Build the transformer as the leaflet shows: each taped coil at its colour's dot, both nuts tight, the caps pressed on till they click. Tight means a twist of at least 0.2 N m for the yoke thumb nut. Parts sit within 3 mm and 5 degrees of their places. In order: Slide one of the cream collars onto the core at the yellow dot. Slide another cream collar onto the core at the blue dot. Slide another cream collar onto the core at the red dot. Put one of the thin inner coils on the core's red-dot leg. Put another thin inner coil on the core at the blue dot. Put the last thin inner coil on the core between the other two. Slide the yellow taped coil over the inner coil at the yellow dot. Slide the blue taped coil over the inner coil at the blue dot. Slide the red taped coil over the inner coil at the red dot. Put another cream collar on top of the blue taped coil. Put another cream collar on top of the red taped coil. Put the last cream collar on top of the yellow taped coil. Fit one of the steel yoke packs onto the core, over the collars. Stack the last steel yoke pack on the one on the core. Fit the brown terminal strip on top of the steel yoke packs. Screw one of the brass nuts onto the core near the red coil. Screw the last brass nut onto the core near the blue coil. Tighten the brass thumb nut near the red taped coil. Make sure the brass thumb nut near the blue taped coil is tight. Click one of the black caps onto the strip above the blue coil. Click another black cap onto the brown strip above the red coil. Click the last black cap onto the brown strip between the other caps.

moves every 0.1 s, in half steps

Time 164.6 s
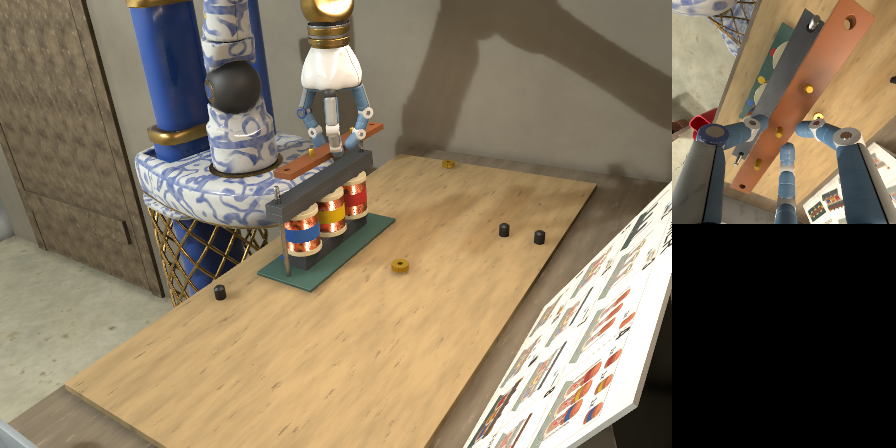C527 R489574458498600503582504443032t500471647i516514645m484514644e450486520

R469516515501500498500
R476518511503500499500
R490514505
R497508501
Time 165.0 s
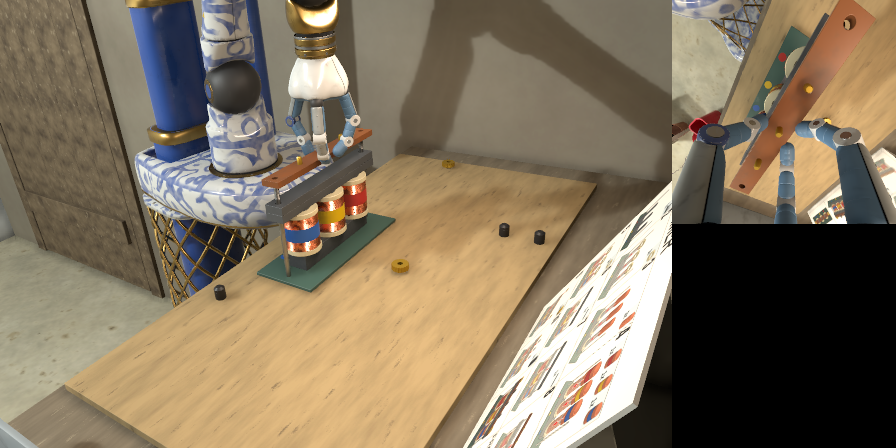C527 R485578460498600504582504443032t500471647i516514645m484514644e448485522

R499504502
R497504501
hold
R503502499
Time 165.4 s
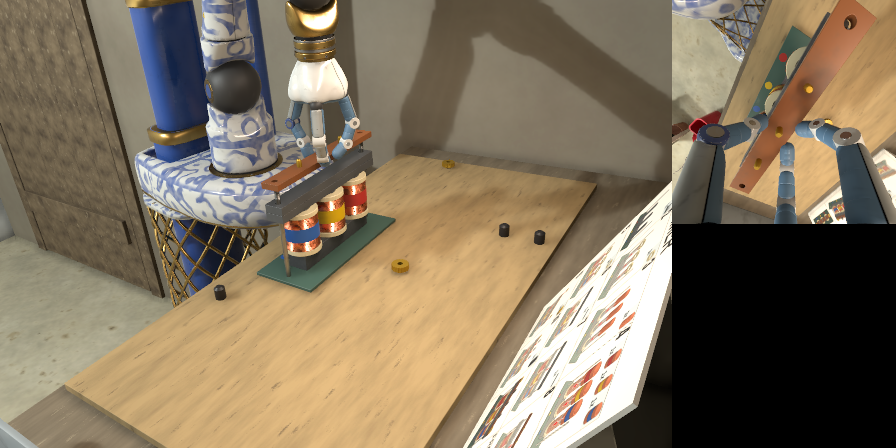C527 R485578460498600504582504443032t500471647i516514645m484514644e448485522

R502504501
R499504502
R500502500
R501502498
